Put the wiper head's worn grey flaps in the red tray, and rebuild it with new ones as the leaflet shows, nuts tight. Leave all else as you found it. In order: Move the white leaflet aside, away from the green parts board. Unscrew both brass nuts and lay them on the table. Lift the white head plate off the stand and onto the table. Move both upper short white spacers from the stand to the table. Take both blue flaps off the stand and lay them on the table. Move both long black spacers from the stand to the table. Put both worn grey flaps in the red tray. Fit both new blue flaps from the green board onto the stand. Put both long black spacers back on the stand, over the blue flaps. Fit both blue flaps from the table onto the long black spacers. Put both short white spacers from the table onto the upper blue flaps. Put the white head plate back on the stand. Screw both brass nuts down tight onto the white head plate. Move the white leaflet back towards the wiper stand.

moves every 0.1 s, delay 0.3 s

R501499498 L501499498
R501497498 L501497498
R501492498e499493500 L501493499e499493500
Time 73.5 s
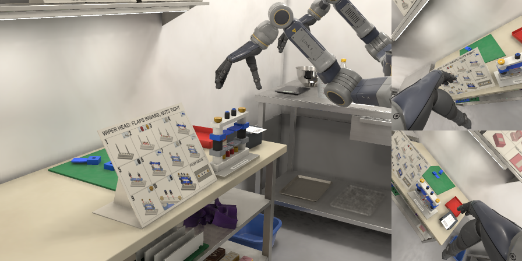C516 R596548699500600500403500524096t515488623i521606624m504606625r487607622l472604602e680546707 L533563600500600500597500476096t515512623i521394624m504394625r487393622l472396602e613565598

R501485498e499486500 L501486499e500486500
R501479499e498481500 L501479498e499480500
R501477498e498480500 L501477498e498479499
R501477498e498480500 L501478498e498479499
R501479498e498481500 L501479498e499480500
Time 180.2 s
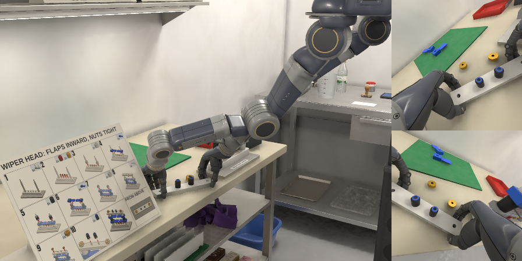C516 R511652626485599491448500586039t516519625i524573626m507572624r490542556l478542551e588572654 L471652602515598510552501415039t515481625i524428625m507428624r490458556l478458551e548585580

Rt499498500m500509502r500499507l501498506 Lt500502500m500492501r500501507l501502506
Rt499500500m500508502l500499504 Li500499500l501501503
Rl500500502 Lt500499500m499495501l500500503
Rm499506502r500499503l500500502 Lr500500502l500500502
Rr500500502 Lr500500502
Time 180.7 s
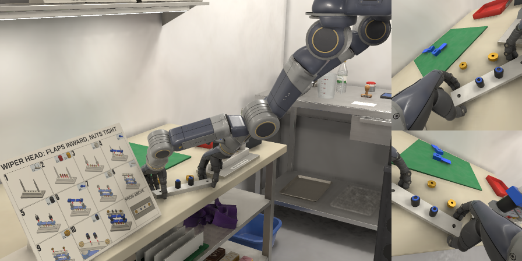C516 R511652626486599491448500586048t516515624i524578626m507577624r490541560l478540554e588572654 L471652602515598510552501415048t515486625i524422625m507422625r490459560l478460554e548585580

R501498501r500500502 L501498501r500500502
R501495502m500505501l501500502 L501495501m500498502r500500502l501500501
R501481501r500500501 L502485502m500500501
R501463500m500497500 L504474503m501504500
R502454501m500495499e495487518 L511470508500498500500l500501501
R502454501m500495499e494485516 L517473515500496500500
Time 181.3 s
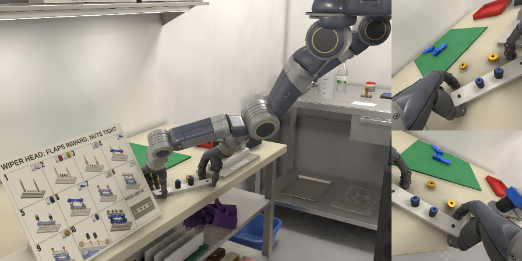C516 R511651626486599491448500586051t515515625i524578626m506584626r490540565l478539558e588572655 L471651602515598510552501415050t515485625i524422625m506417626r490459565l478460558e549585580

R503455503e495486515 L521477519500495500500
R503455505e496487515 L522479521500495500500
R504455507e497487516 L521479522500495500500
R506456509500499500500e498486517 L521479521500494499500
R508455513500497500500e501486521 L522479521500494499500
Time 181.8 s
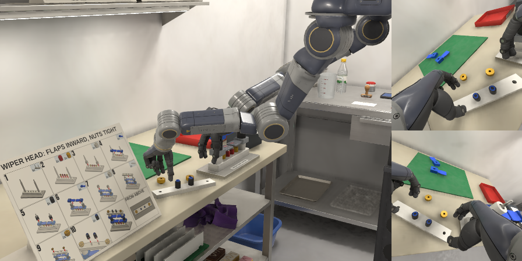C516 R511628626485599491448500586049t515515625i524578626m506579625r490540566l479539559e586566664 L477637608514599510556501417048t515485625i524422625m507421626r490459566l478461560e558589584

R509453516500494500500e504485525 L522480521500495500500
R511454520500493500500e507485528 L522480522500495500500
R513456524500493500500e510485530 L522479522500495500500
R515459527500492499500 L522479521500496500500
R517462530500492499500 L522480521500495500500e513500505
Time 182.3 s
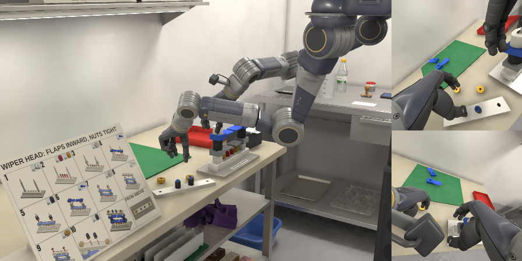C516 R514603633485598491444500583049t515515625i524578626m506579625r490540566l479539559e586558676 L488626620513599511565500424048t515485625i524422625m507421626r490459566l478461560e571592585

R519469535500492500500 L522480522500495500500
R522476540500492500500 L522479521500496500500
R523486543500493500500e538498534 L522479521500495499500
R524495544500493500500e544501531 L522480521500495499500
R524503544500493500500e549507526 L521480521500495500500
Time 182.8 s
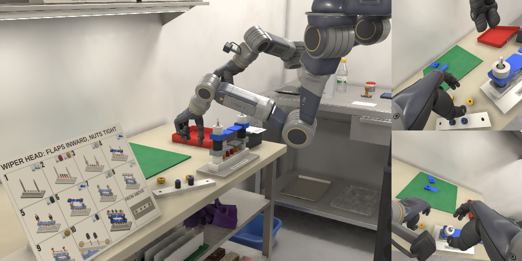C516 R523581648487599488433500574049t515515625i524578626m506579625r490540566l479539559e596552693 L499615632511599512572501430048t515485625i524422625m507421626r490459566l478461560e579594586

R524507543500493500500e552510520 L521479521500495500500
R524511543500493500500e553511514 L522479520500495500500
R523514542500493500500e553511509 L521480520500494500500
R520521536500494500500e546513503 L519487518500495500500
R516528527500495500500 L517497516500496500500
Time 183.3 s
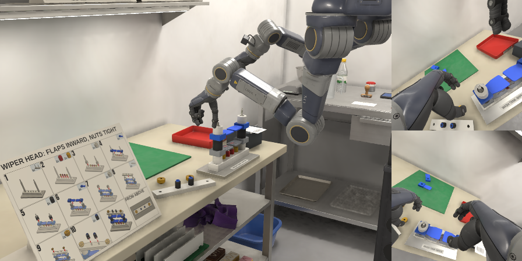C516 R535579673489598487423500564049t515515625i524578626m506579625r490540566l479539559e621554709 L511604644511599513578500438048t515485625i524422625m507421626r490459566l478461560e584593589

R509533516500497500500 L510510510
R504536507 L503521502
R501537501e510515490 L500524498
R500535499 L500522498
R501530499 L501518498
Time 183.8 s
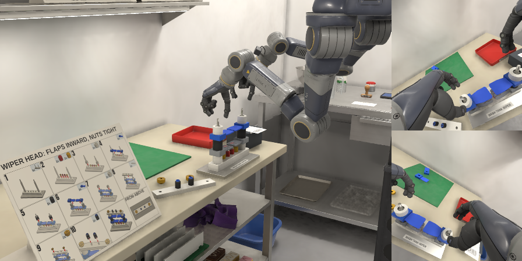C516 R545593691490598485417500555049t515515625i524578626m506579625r490540566l479539559e644562709 L520600654509599514583500444048t515485625i524422625m507421626r490459566l478461560e588592591

R502524499500500500500 L501515499
R501514499 L501509499
hold
hold
hold
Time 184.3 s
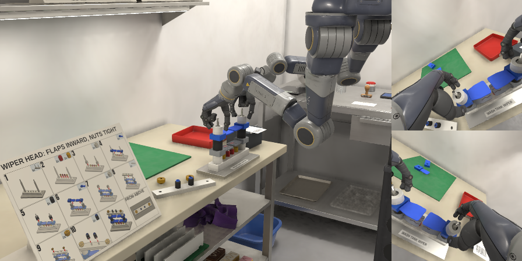C516 R545611692490598485417500555049t515515625i524578626m506579625r490540566l479539559e649570704 L520611654509599514583500444048t515485625i524422625m507421626r490459566l478461560e589595584

Rt500505500i500494500m500495500 Lt500495500i500505500m500506500
hold
Rt500505500i500494500m500495500 Lt500495500i500505500m500506500
Rt500504500i500494500m500495500 Lt500495500i500505500m500506500
Rt500504500i500494500m500495500 Lt500496500i500505500m500506500
Rt500505500i500494500m500495500 Lt500495500i500505500m500506500
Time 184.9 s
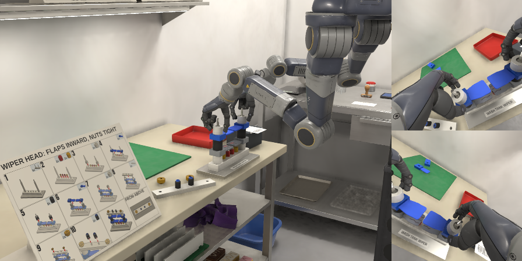C516 R545612692490598485417500555042t515518625i524574626m506575625r490540566l479539559e649571703 L520612654509599514583500444041t515482625i524426625m507425626r490459566l478461560e589595584

Rt500505500i500494500m500495500 Lt500495500i500505500m500502499
Rt500500499i500499500m500495500 Lt500500499i500505500
Rt500505499i499497499m500499499 Lt500495499i500502500m500504499
Rt501510497i499495498m500497498r500500498l500500498 Lt501490498i499503499m499507498r500500498l501499498
R501500498t501512498i499494498r500500497 Lt501488498r500500497
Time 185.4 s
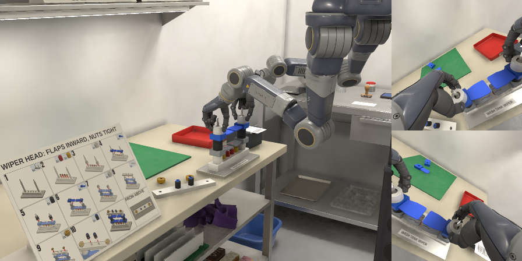C516 R545612692490598485417500555031t515523625i524567626m506569625r490540566l479539559e649571703 L520612654509599514583500444031t515477625i524432626m507431626r490459566l478461560e589595584

Rt501510498l501500497 Lt501489498l501499497
R501492499m500496499r500500497 L500493498i500505499m500507498r500500497
R500474499t501510498r500500497l501501498e494487510 L500476499t500489498r500500497l500500498
R500459499l500500498 L500461499l500500498
R498454498i499494499r500500497l500500498 L500456498r500500497l500500498
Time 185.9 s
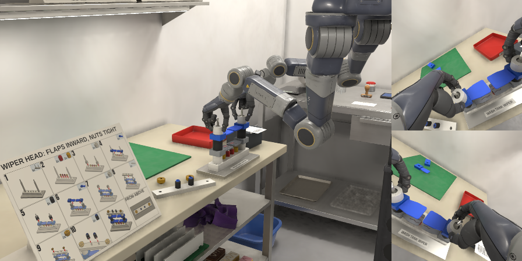C516 R545612692490598485417500555029t515524624i524566625m506569625r490540564l479540557e649571703 L520612654509599514583500444029t515476625i523432626m506432626r490459564l479460557e589595584

R489463496l500500498 L492463496t500488497l500499498
R471483493t501511498r500501497l500501498e465484507 L475481493t500487497r500499497l500499498
R458503491i499493498m500495499r500501497l500501498 L463502491r500499497l500499498
R455519490t501512497l500501498 L461520491i499505498l500499498e487496505
R460530491t501513497i499492498m500494498r500501498 L466531491t501486497i499506498m500508497r500499498l500499498
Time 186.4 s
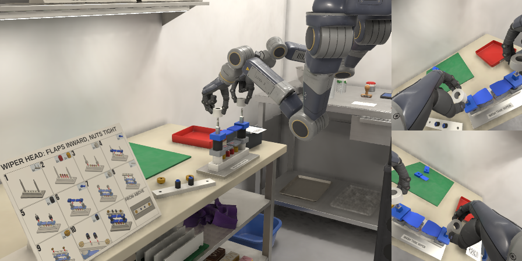C516 R543594691490598485417500555029t515524624i524566626m506569625r490540560l479540554e643563709 L519594654509599514583501444029t515476625i524433625m506432626r490460560l479460554e586590594

R468537493l500501499 L473538492
R473541494r500501499 L477541493r500499499
R474543494r499501499e477509484 L479542494501499501500r500499499
R474544494e475507483 L479543494
R473544495e474507480 L478544494
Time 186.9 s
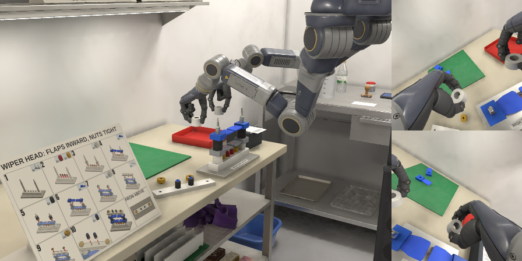C516 R521605687491598485417501555028t515524624i524566626m506568625r490541557l478541551e623563705 L499606650510599514583499444028t515476625i524433625m506432626r490458556l478458551e578588596

R474544495e473507477 L478544494
R476543495e473506475 L480543495
R482542496e475505475 L485540496
R490538497 L493535498
R497532499 L499529499
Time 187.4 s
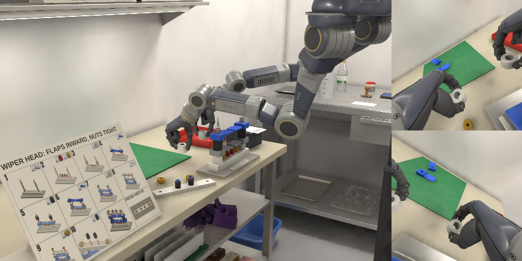C516 R506628685491598485417501555028t515524624i524566626m506568625r490542556l478542551e609567695 L487630647510598514583500445028t515476625i524433625m506432626r490457556l478458551e573589593

R501525500 L501522499
R503516501 L502515499
R502507500
L501501500
hold
